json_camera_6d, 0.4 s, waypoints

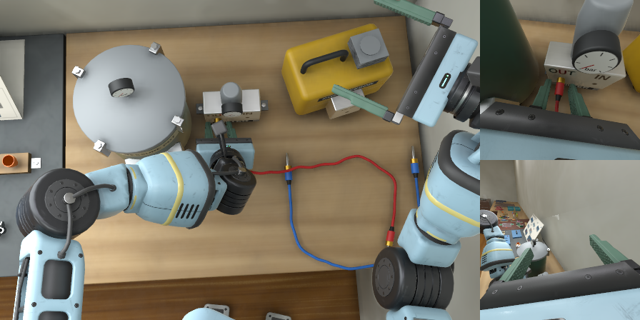R 156 -143 630, -88 -44 19, 40 -89 -22, 110. L -45 -67 1056, -15 -57 80, 99 -2 17, 34. Base. Camera 1090, 0 -17 -98
{"right": {"position": [0.156, -0.143, 0.630], "rotation": [-0.265, 0.118, -0.957, 0.396, -0.891, -0.220], "gripper": 0.110}, "left": {"position": [-0.045, -0.067, 1.056], "rotation": [0.081, -0.818, -0.569, 0.985, -0.021, 0.171], "gripper": 0.034}, "base": [0.000, 0.000, 0.000]}

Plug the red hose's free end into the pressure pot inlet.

{"right": {"position": [0.156, -0.143, 0.630], "rotation": [-0.265, 0.119, -0.957, 0.396, -0.891, -0.220], "gripper": 0.110}, "left": {"position": [-0.046, -0.052, 1.028], "rotation": [0.084, -0.813, -0.576, 0.985, -0.020, 0.172], "gripper": 0.034}, "base": [0.000, 0.000, 0.000]}
